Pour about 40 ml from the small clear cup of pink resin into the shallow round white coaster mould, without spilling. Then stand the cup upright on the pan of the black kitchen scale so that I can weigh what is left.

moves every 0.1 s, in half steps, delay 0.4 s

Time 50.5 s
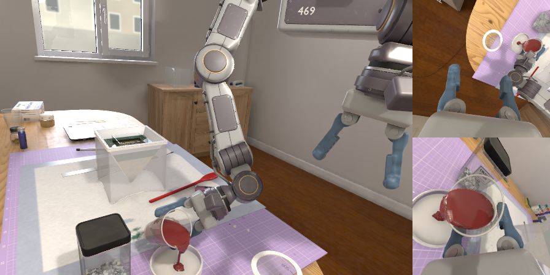C518 R483582355413541472451418529054e503505399 L549530325485599499425489565072e607459312

hold
hold
hold
hold
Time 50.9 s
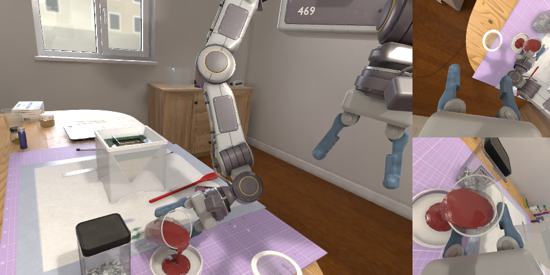C518 R483582355413541473452417528054e503505399 L549530325485599499425489565072e607459312

hold
hold
hold
hold
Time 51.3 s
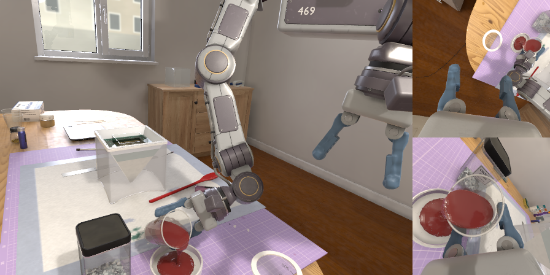C518 R483582355413541473452417528054e503505399 L549530325485599499425489565072e607459311

hold
hold
hold
hold
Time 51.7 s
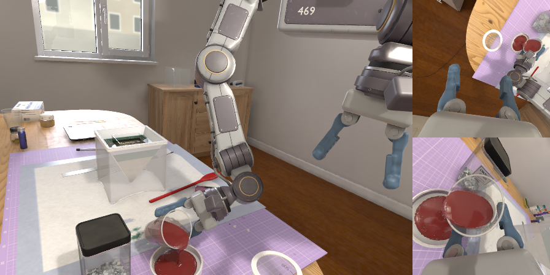C518 R483582355413541473452417528054e503505399 L549530325485599499425489565072e607459311

hold
hold
hold
hold
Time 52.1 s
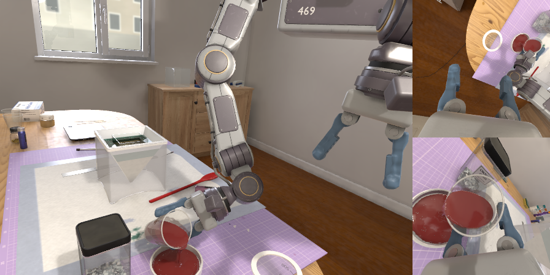C518 R483582355413541473452417528054e503505399 L549530325485599499425489565072e607459311

hold
R500500500499500499500
R500498500496500496500
R500498500491500489500
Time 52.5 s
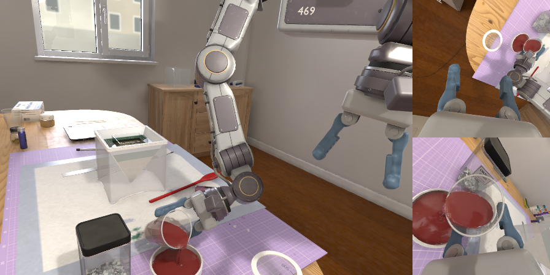C518 R483582355413541473452417528054e503505399 L549530325485599499425489565072e607459311

R500496500485500481500
R500496500478500474500
R501496499473500467500
R503498497469500463500
